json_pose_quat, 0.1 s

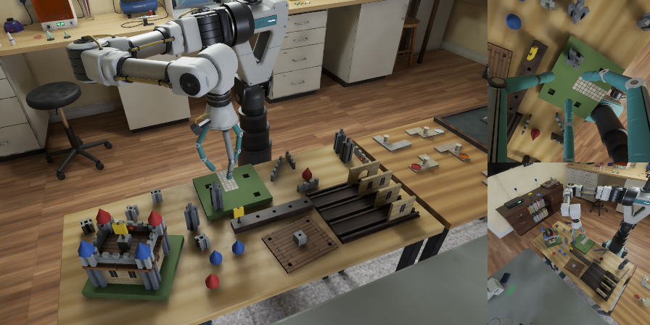R 428 -361 146, -2 1 -100, -99 17 2, 51, tips 0 -32 199, 28 16 199, -27 16 199. Base. Camera 1082 -665 720, -69 38 -61, 51 86 -4
{"arm": {"position": [0.428, -0.361, 0.146], "rotation": [0.006, 0.645, -0.764, -0.008], "gripper": 0.051, "thumb": [0.000, -0.032, 0.199], "index": [0.028, 0.016, 0.199], "middle": [-0.027, 0.016, 0.199]}, "base": [0.000, 0.000, 0.000]}

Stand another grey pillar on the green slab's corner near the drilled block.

{"arm": {"position": [0.432, -0.296, 0.150], "rotation": [0.006, 0.651, -0.759, -0.008]}}
